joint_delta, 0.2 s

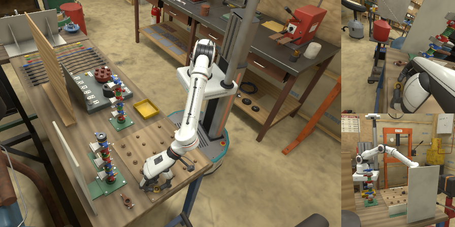R joints -58 59 59 -58 50 86, 576 656 12, 3 22 -97, 99 -14 0, 13, tips 24 41 155, 25 88 156, 9 61 97, -14 58 87, -30 57 78. Torso joints 502. Base. Camera 755 1105 983, -30 -64 -71, -93 35 8

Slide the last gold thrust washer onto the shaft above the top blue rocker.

R504464529505503489487t500505498i501496499m500501496r500501497l500501497 B500500500
